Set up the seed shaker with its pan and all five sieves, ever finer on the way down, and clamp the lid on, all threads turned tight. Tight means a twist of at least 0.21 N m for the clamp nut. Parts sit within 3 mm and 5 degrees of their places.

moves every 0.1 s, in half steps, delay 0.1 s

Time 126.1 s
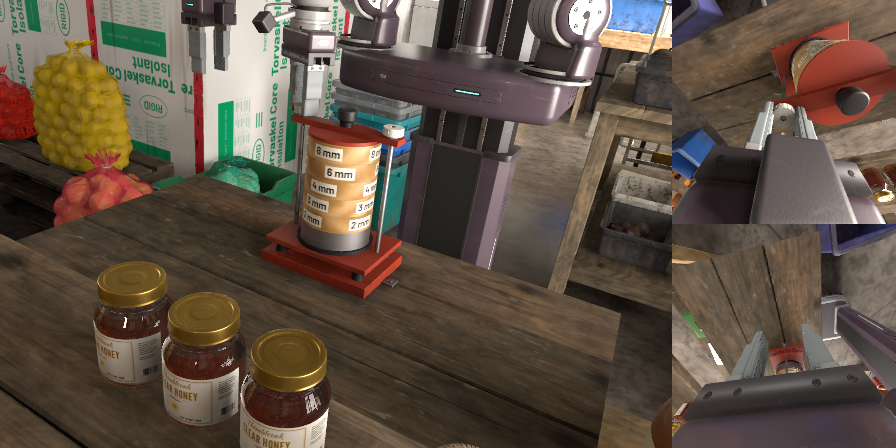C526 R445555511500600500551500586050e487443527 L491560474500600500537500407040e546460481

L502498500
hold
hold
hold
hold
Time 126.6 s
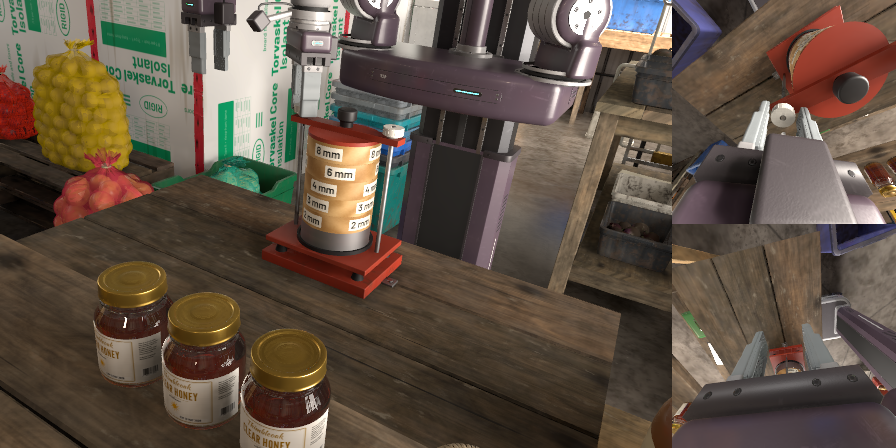C526 R445555511500600500551500586050e487443527 L491560474500600500533500405041e545460481

hold
hold
hold
L504498502
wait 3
L504498500498452500500
L504498500498402500500
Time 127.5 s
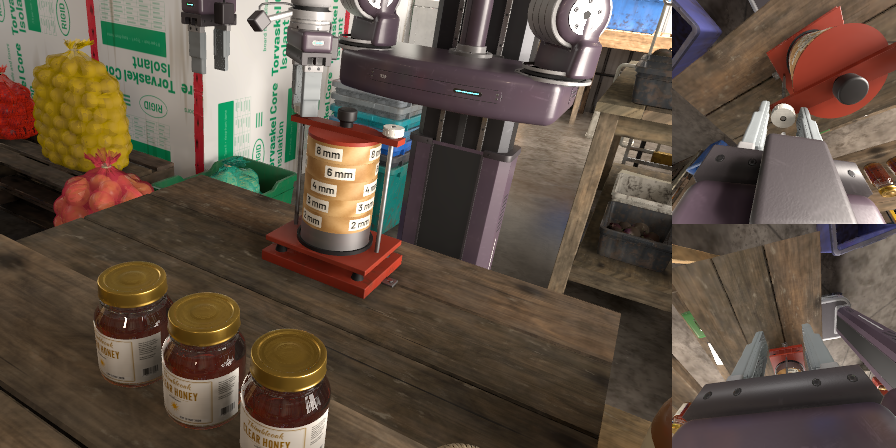C526 R445555511500600500551500586050e487443527 L491560474500600500538500407041e546459482

L502498500500386500500
L502498500500382502500
L502498502500384502500
L504498502500384500500
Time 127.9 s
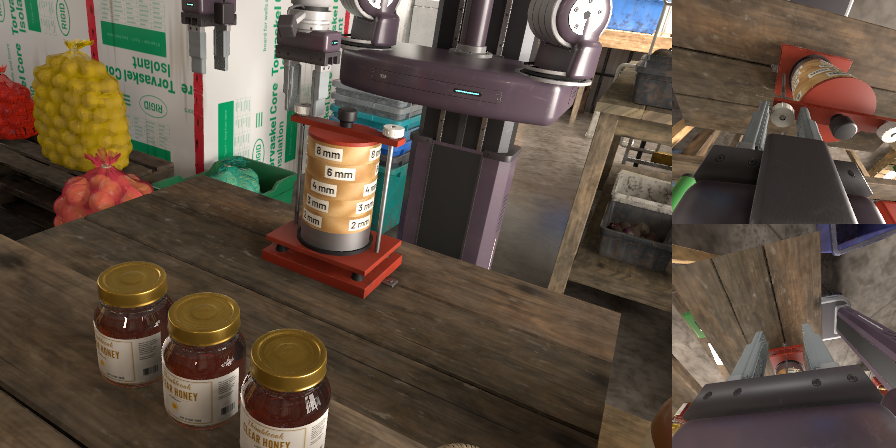C526 R445555511500600500551500586050e487443527 L491560474499600500595501470041e546459482

L504498500500386500500
L502500500500384500500
L502500500500384500500
L502498502500384500500
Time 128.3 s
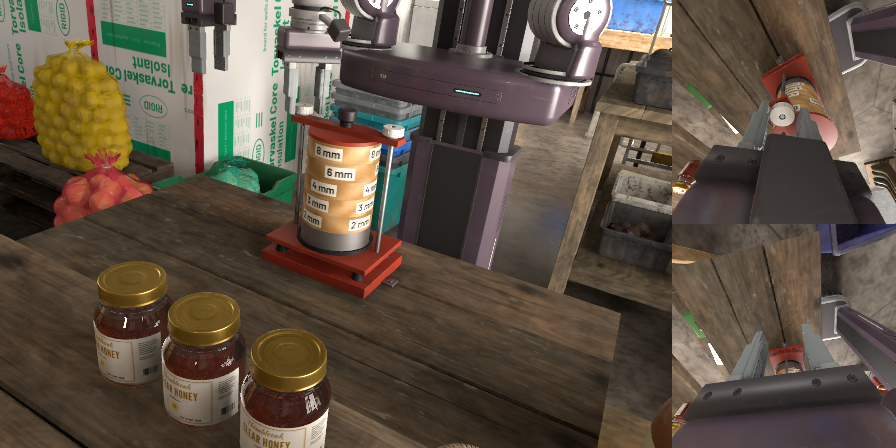C526 R445555511500600500551500586050e487443527 L491560474500600500584501555041e546460481

L502498502500384500500
L504498500500382500500
L504498500500384500500
L502498502500384500500
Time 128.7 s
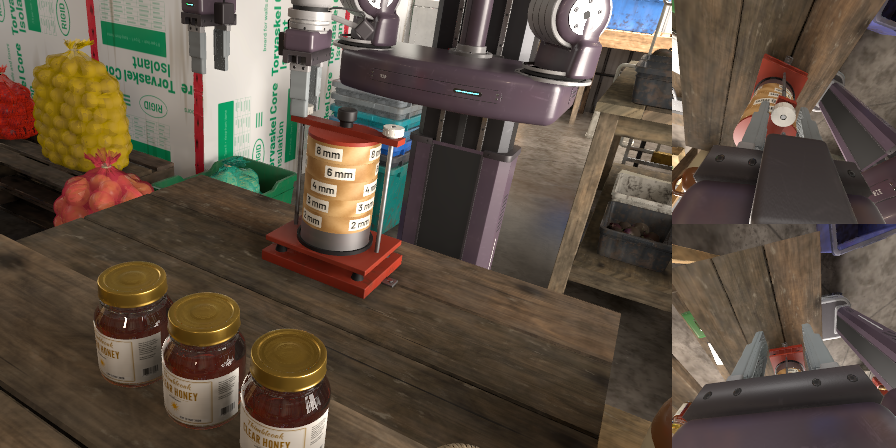C526 R445555511500600500551500586050e487443527 L491560474500600500509500600041e546460481

L502498502500384502500
L504498500500386502500
L504498500500384500500
L502498500500384500500
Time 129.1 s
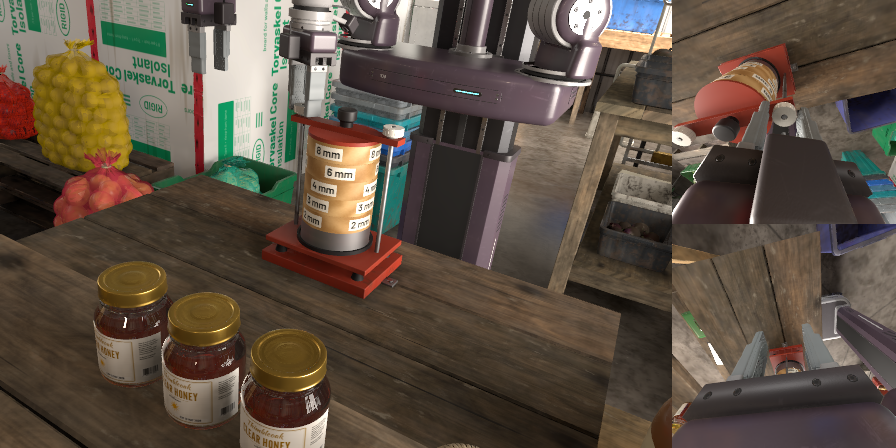C526 R445555511500600500551500586050e487443527 L491560474499600500429500570041e546459481

L502498502500384500500
L502498502500386500500
L502498500500384502500
L504498500500384502500
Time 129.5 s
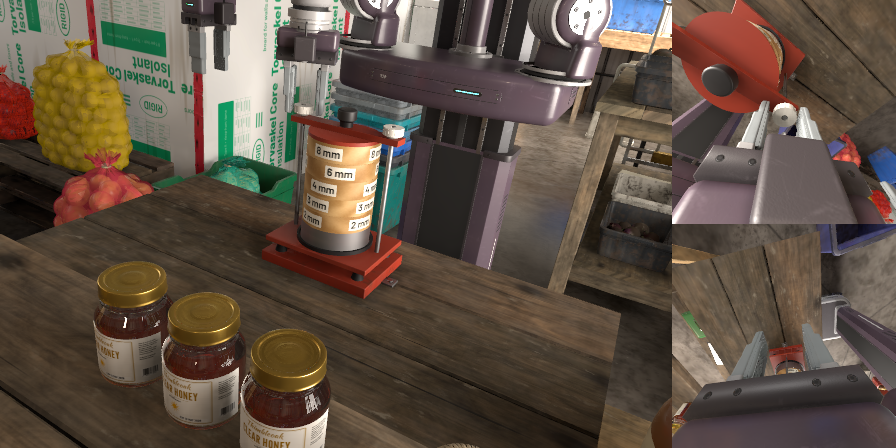C526 R445555511500600500551500586050e487443527 L491560474500600500400500499041e545460481

L504498502500386500500
L502498502500384500500
L502500500500386500500
L502500500500394500460
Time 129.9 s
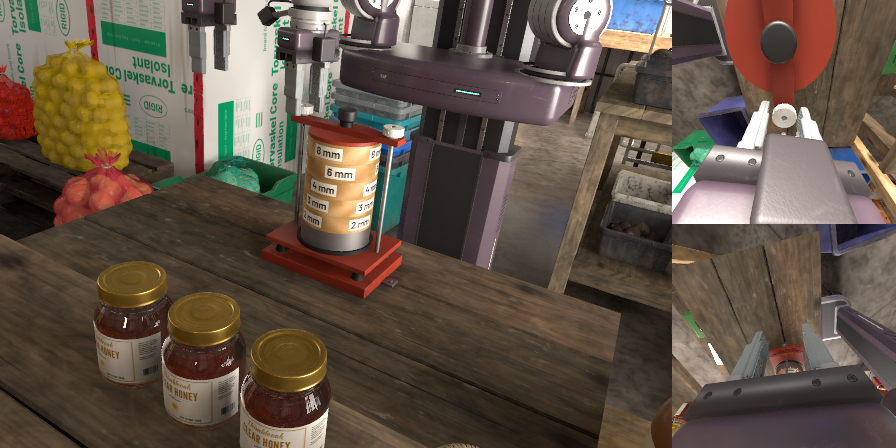C526 R445555511500600500551500586050e487443527 L491560474500600500447500415041e546460481

L504498502498434500500
L504496502498476500500
L504496502500496500500
hold
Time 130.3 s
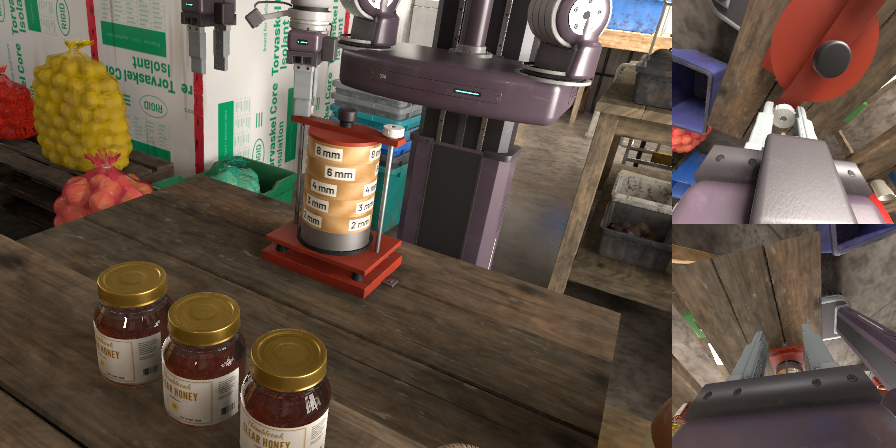C526 R445555511501600500551500586050e487443527 L491560474500600500485500401031e546460482

hold
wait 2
L504496500500550500500
L504496500500600500500
L504496502500616500500
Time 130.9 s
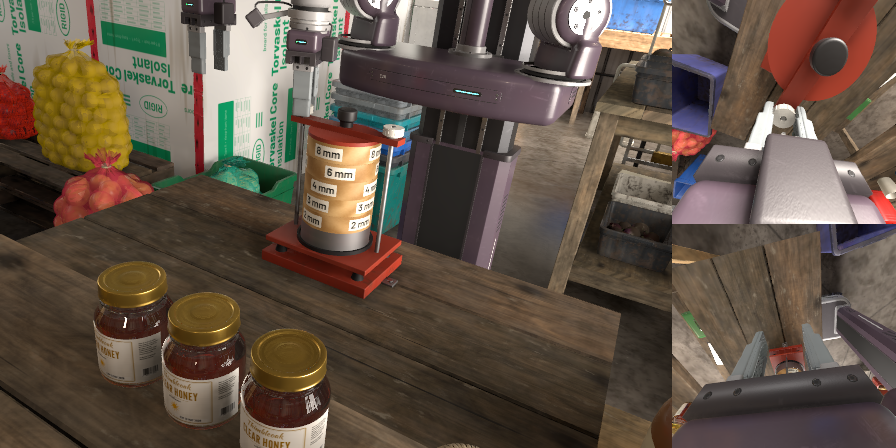C526 R445555511501600500551500586050e487443527 L491560474500600500460500408031e546460481

L504496502500616500500
L504496502500616500500
L504496502500616500500
L504496502500614500500
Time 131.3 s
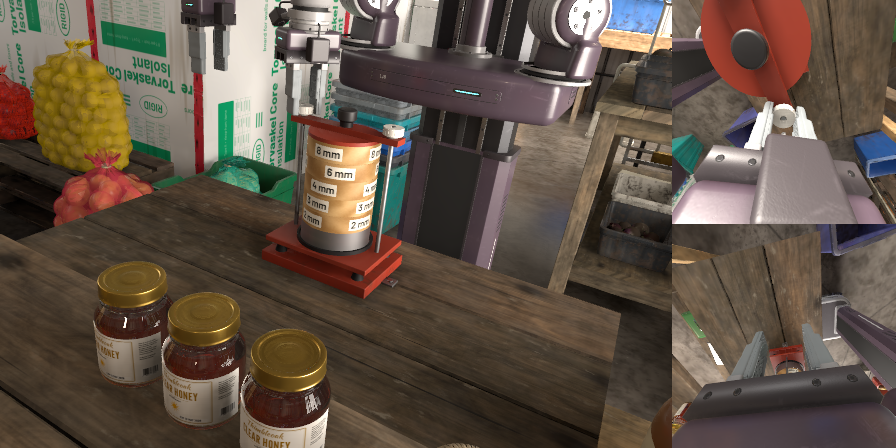C526 R445555511501600500551500586050e487443527 L491560474500600500407499464031e546459482

L506496504500616500500
L506496504500616500500
L506496504500618500500
L506496504500618498500
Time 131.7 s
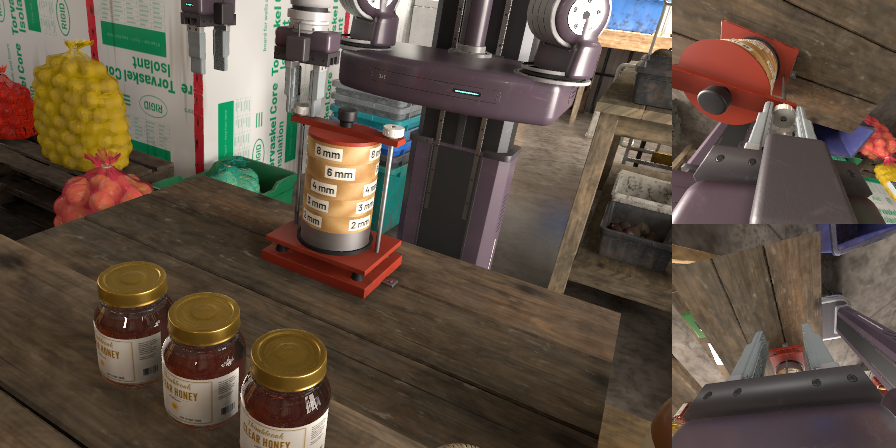C526 R445555511501600500551500586050e487443527 L491560474499600500413499549031e546459482

L508496501500616498500
L508496501500614498500
L508496501500616498500
L508496501500616498500
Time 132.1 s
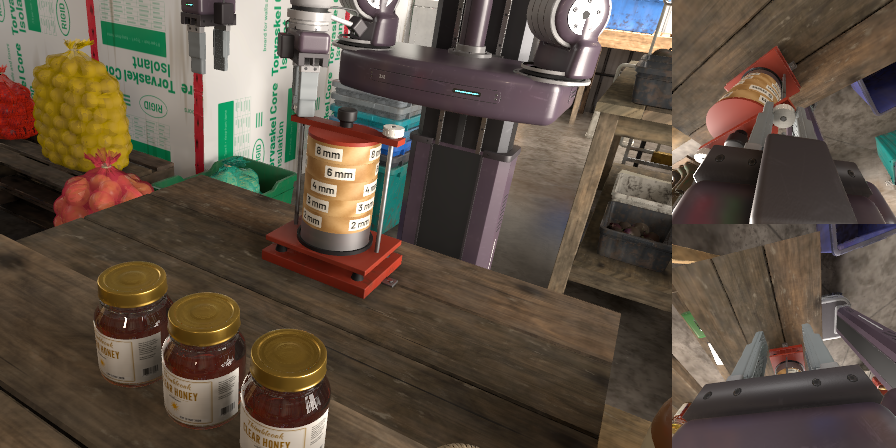C526 R445555511501600500551500586050e487443527 L491560474499600500495500600031e546459481

L508496499498616498500
L508496499498616500500
L508496499498616500500
L508496499498616498500
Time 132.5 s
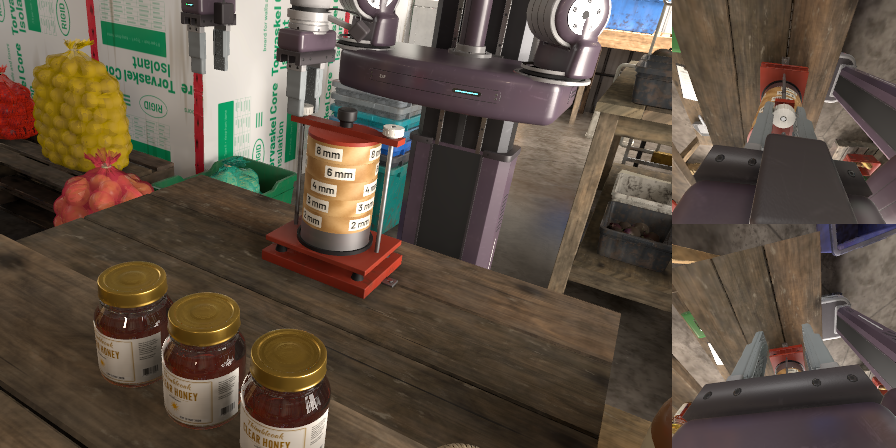C526 R445555511501600500551500586050e487443527 L491560474499600500567500575031e546459481

L508496499498618498500
L506496498500616500500
L506496498500614500500
L506496498498614500500
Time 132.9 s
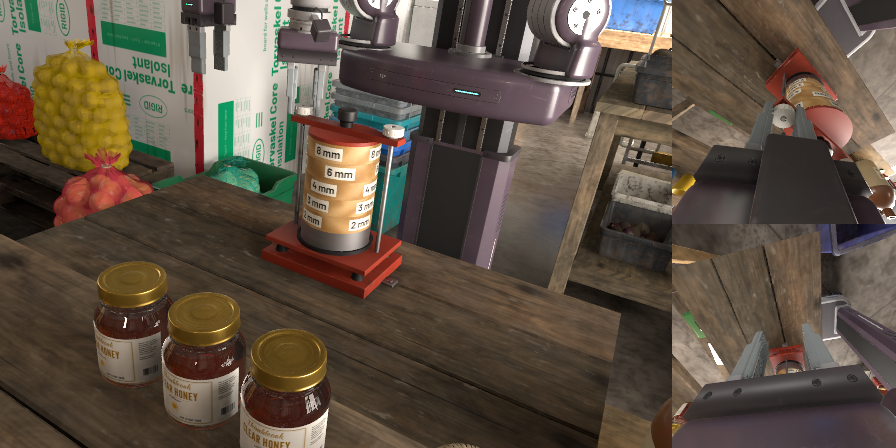C526 R445555511500600500551500586050e487443527 L491560474499600500599501483031e545460481

L506496498498616500500
L506496498500616500500
L504496500500604500510
L504498500498564500500
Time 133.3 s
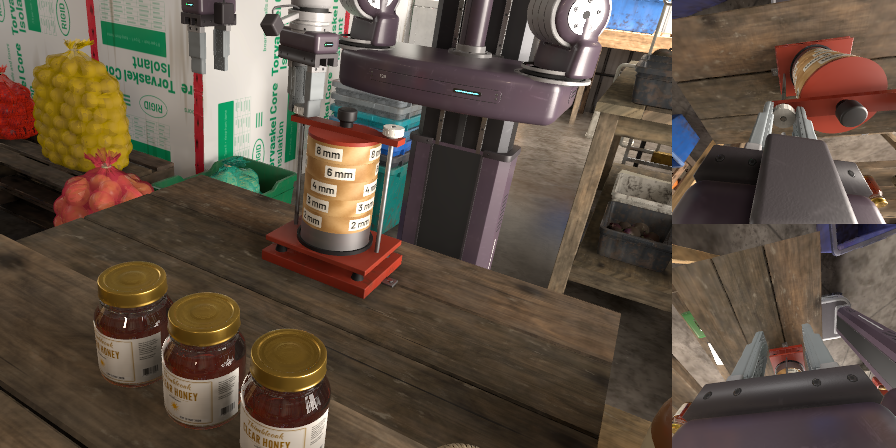C526 R445555511501600500551500586050e487443527 L491560474499600500558500419031e546460481

L504498500500524500500
hold
L502498500500500500500
hold
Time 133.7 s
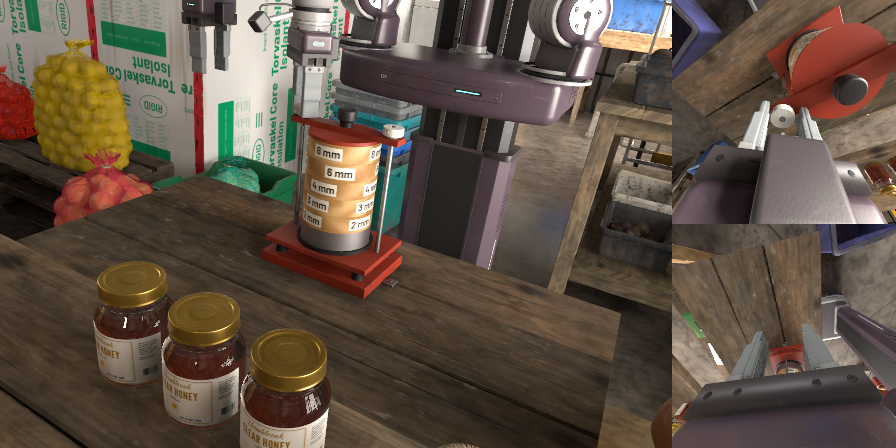C526 R445555511500600500551500586050e487443527 L491560474500600500532500405041e545460481

hold
hold
hold
L502498502500450500500
L502498502500400500500
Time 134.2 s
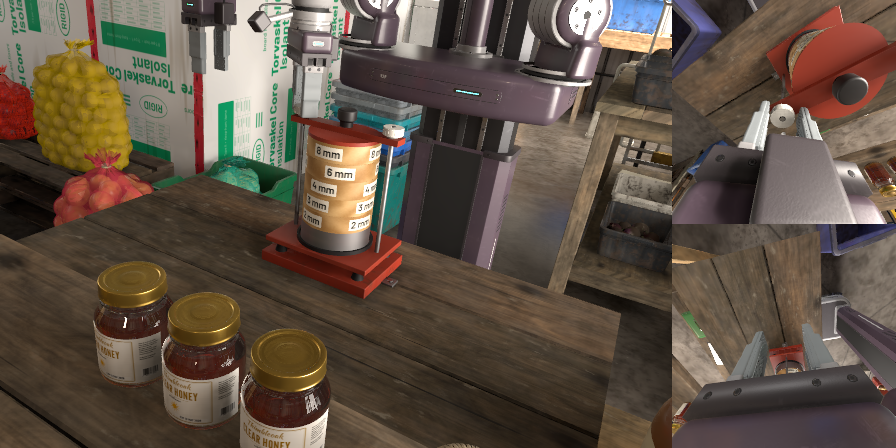C526 R445555511500600500551500586050e487443527 L491560474500600500547500412041e545460481

L502498500500386500500
L502498500498386500500
L504498500498384500500
L504498502500384502500
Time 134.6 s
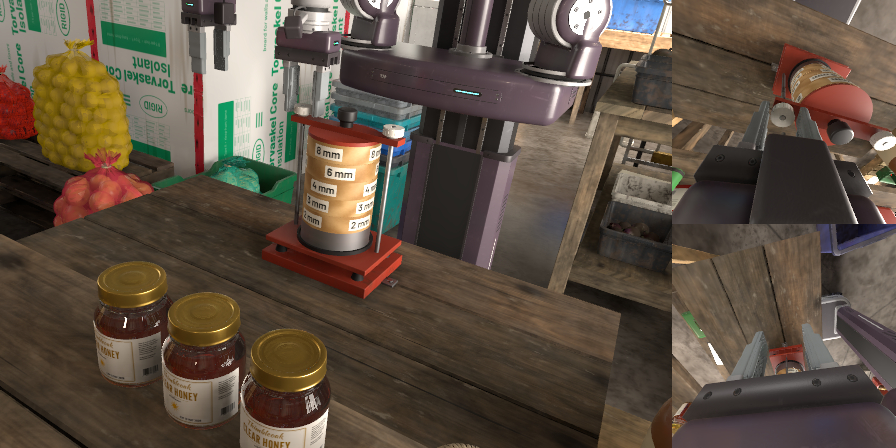C526 R445555511500600500551500586050e487443527 L491560474500600499598500480041e545460482

L502498502500384502500
L502498500500386500500
L502500500500384500500
L502500500500382500500
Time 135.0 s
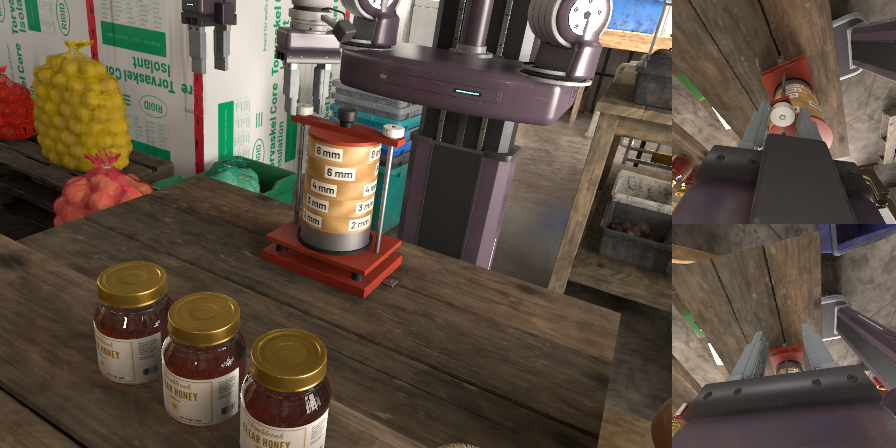C526 R445555511500600500551500586050e487443527 L491560474499600500578501563041e545460482

L504498502500382500500
L504498502500384500500
L504498500500384500500
L502498500500386502500
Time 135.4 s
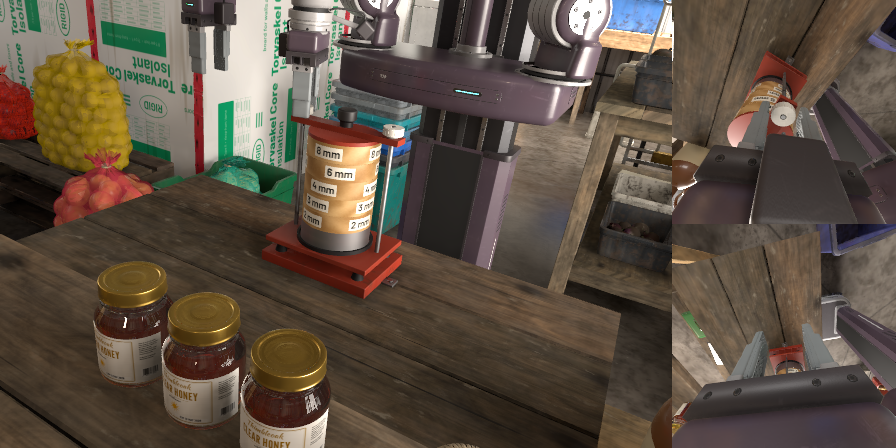C526 R445555511500600500551500586050e487443527 L491560474500600500499500600041e545460482

L502498500500384502500
L502498502500382500500
L502498502500384500500
L504498500500384500500
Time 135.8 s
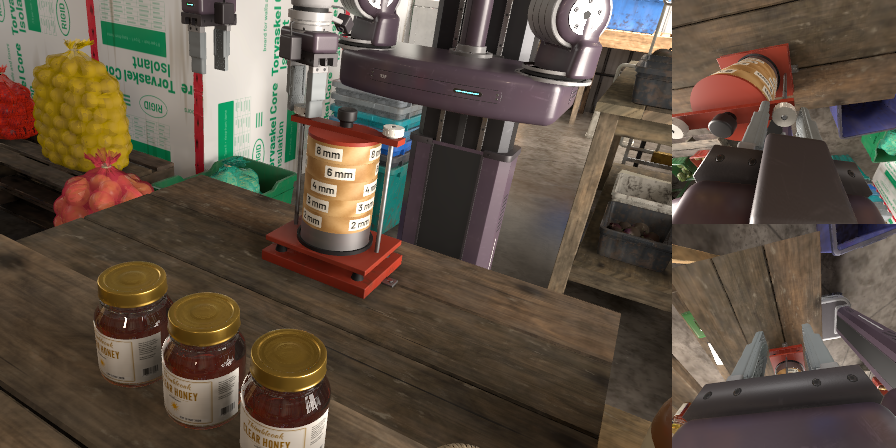C526 R445555511500600500551500586050e487443527 L491560474500600500421500562041e545460482

L504498500500384502500
L502498502500384502500
L502498502500384500500
L502498500500386500500
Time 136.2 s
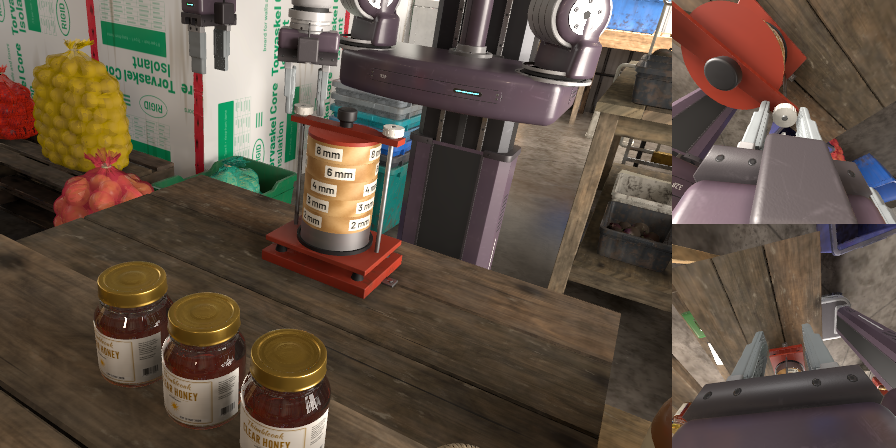C526 R445555511500600500551500586050e487443527 L491560474500600500403500477041e545460482

L504498500500384500500
L504498500500386502500
L502498502498386502500
L502498502500394500460
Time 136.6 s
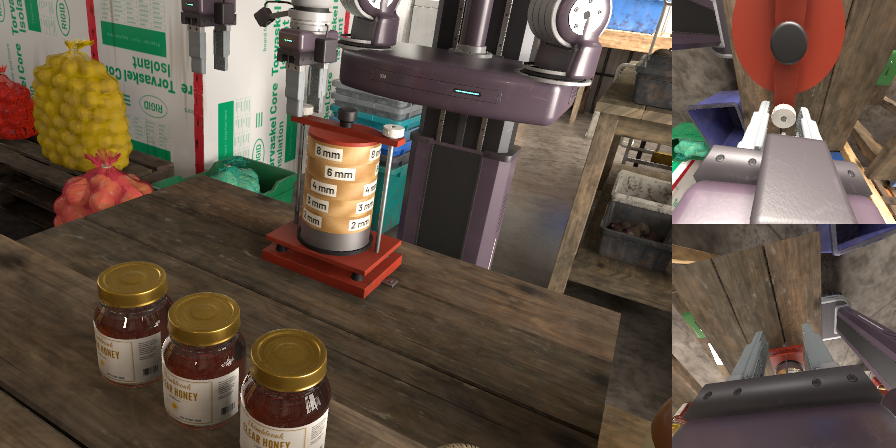C526 R445555511500600500551500586050e487443527 L491560474499600500456499410041e546460482

L502498500500434500500
L504498500500476500500
hold
hold
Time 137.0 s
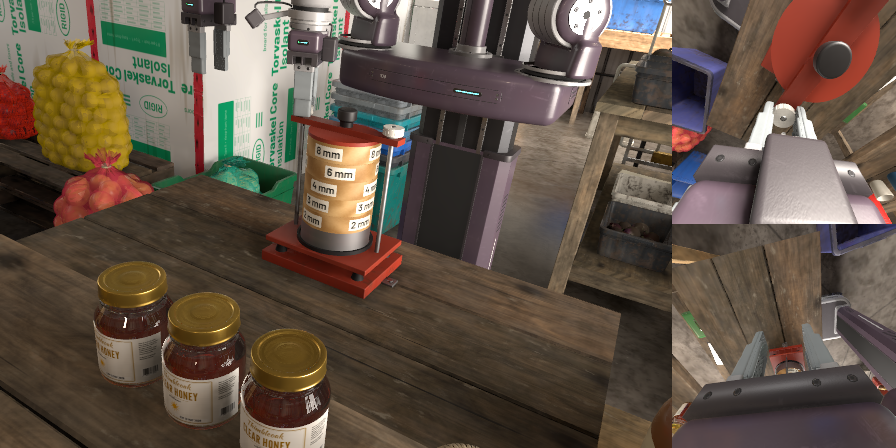C526 R445555511501600500551500586050e487443527 L491560474500600500486500401030e545460481

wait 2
L504498502500550500500
L504498502500600500500
L504498502500616500500
L504498502500616500500
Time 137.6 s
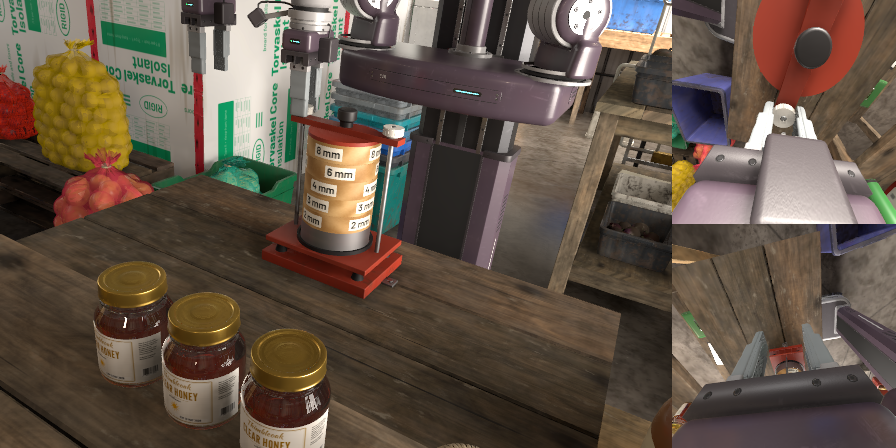C526 R445555511501600500551500586050e487443527 L491560474500600500441500419030e546460481

L504498502500616500500
L504498502500618500500
L504498504500618500500
L506498504500618500500
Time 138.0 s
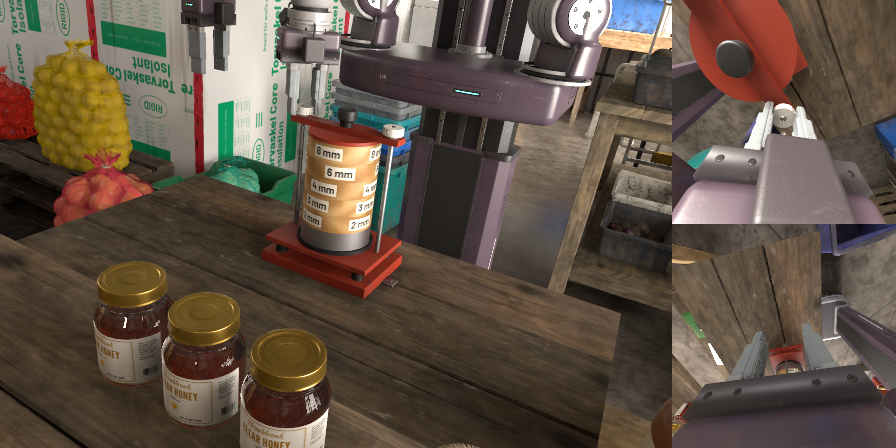C526 R445555511501600500551500586050e487443527 L491560474499600500401499483030e546460481

L506498504500618500500
L506498504500618500500
L506498504500618500500
L508498501500618498500
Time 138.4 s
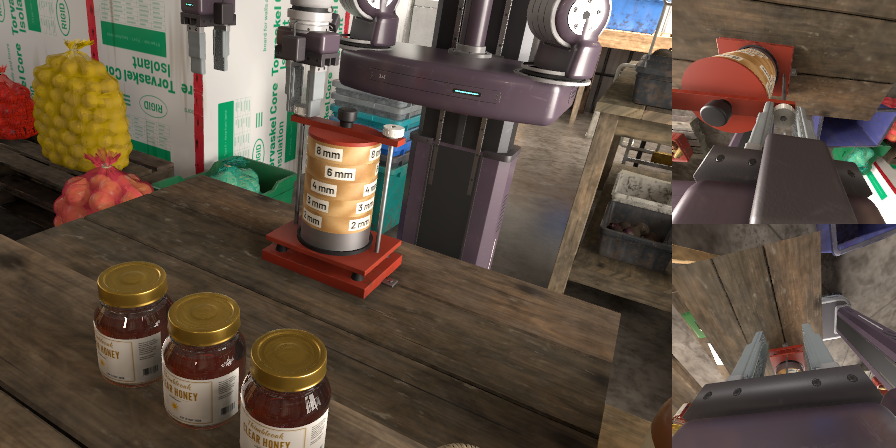C526 R445555511501600500551500586050e487443527 L491560474499600500434500575030e546460481

L508498501500616498500
L508498501500616498500
L508498501500618498500
L508498501500618500500
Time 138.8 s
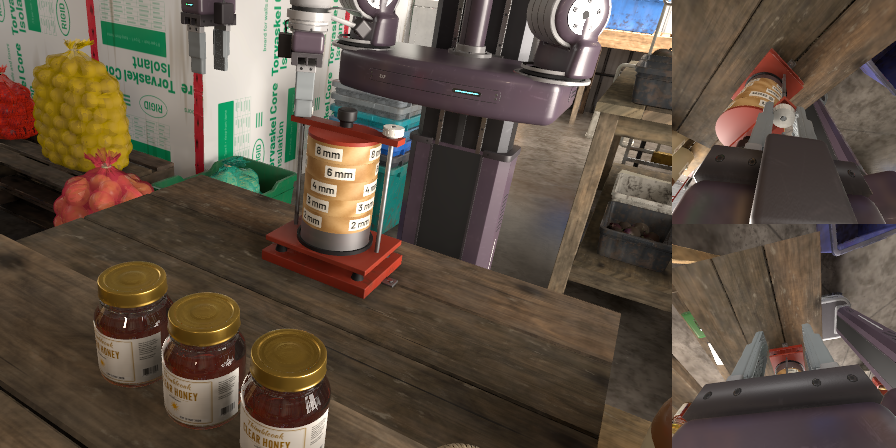C526 R445555511501600500551500586050e487443527 L491560474499600500517500599030e545460481

L508498499500616500500
L508498499500618498500
L508498499498618498500
L508498499498618500500
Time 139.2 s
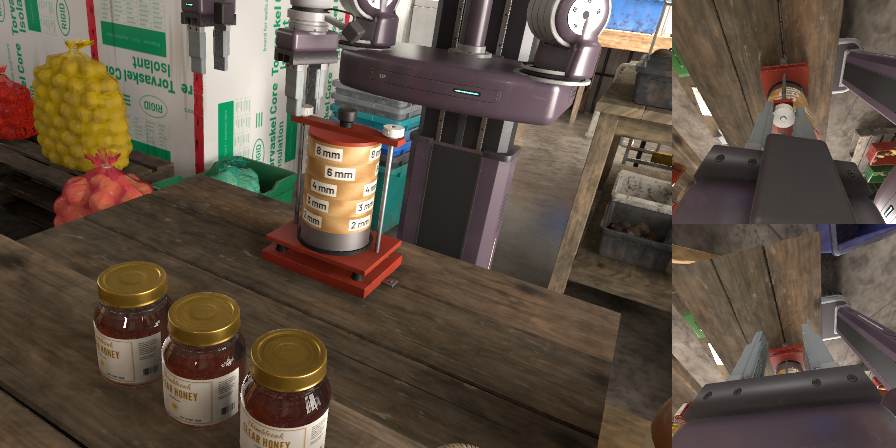C526 R445555511501600500551500586050e487443527 L491560474499600500587501549030e545460481

L508498497498616500500
L506498498498618500500
L506498498498618500500
L506498498498618500500
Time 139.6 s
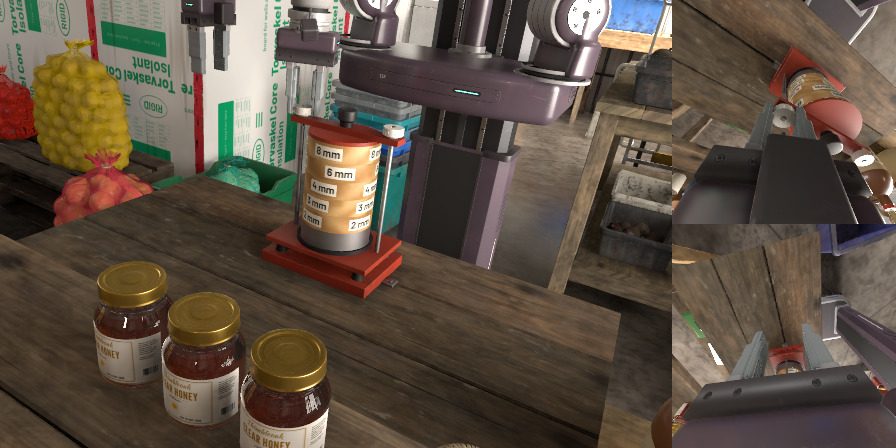C526 R445555511501600500551500586050e487443527 L491561474499600500593501463030e546460481

L504498498498616500500
L504498498498608500511
L504498500498568500500
L504500500498524500500
